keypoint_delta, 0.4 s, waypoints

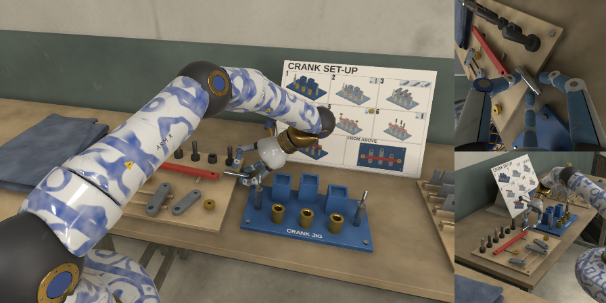R 43 516 695, -68 71 20, 68 71 -21, 34, tips 0 -25 147, 22 13 147, -22 12 147. Base. Camera 537, 0 54 84, 100 0 0

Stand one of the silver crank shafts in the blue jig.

R500507499497496503503503501t500499500i500500500m500500500 B500500500
